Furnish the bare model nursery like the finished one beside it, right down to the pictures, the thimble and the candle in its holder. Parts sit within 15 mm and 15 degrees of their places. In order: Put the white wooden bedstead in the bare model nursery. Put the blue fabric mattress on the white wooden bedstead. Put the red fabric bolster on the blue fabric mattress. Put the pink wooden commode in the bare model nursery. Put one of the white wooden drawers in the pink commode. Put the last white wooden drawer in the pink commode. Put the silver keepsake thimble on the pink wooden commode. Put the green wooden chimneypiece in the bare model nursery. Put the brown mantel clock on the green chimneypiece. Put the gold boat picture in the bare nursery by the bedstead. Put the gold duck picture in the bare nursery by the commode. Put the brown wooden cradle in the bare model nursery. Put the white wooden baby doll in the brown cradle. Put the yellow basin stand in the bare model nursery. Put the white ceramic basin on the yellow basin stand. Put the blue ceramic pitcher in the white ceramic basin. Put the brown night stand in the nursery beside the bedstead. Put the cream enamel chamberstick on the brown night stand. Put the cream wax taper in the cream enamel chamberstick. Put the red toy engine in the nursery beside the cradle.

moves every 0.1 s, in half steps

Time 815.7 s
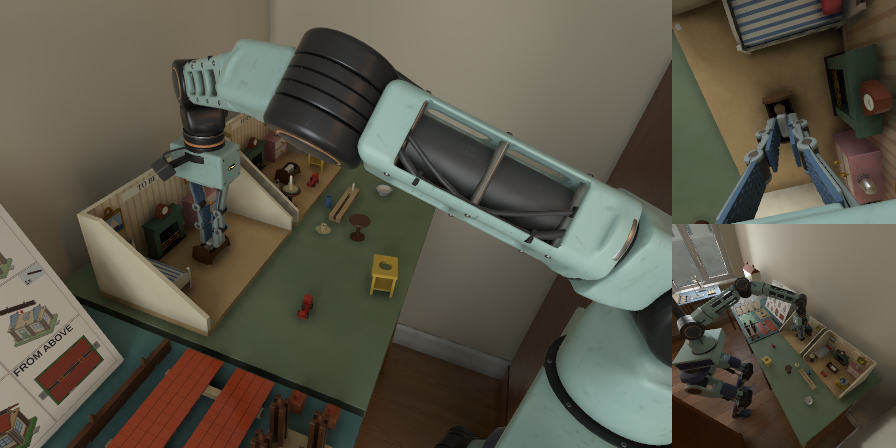C536 R456626408499600501407499536013e503534337

hold
hold
hold
hold
hold
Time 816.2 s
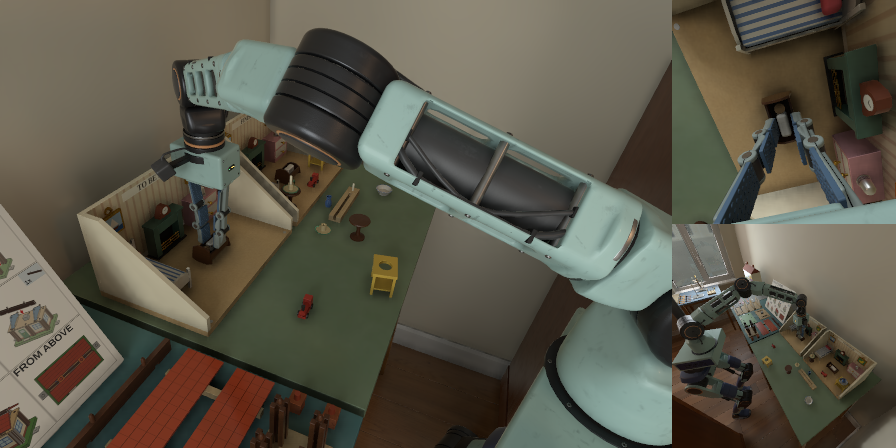C536 R455627408499600501407499536024e503534337

R502492499
R504478500
R521462496500498500500
R541454493500496500500e510458475
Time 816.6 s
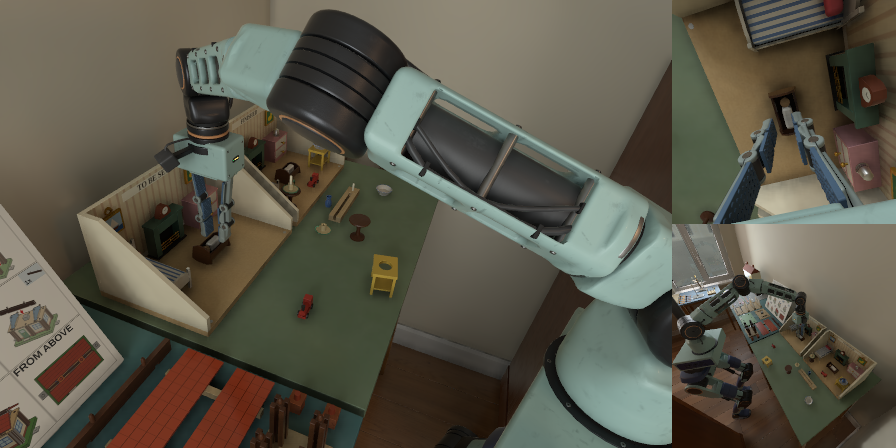C536 R459621408499600501407499535024e504531336

R568456489500494500500
R589462485499492498500
R599466484499492498500
R601472483499490498500e530438467
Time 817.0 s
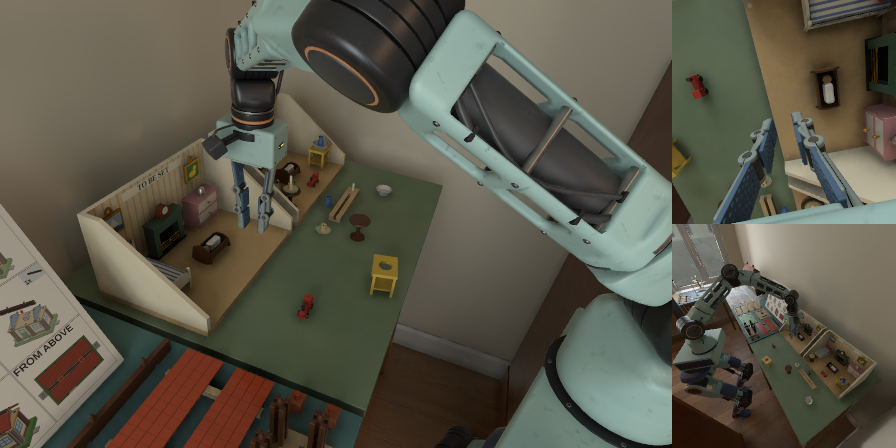C536 R478613405499600501405499530024e509517328

R603476482499490498500e532444471
R604478484499490498538e536446478
R605482486499490498500
R604486484499490498500
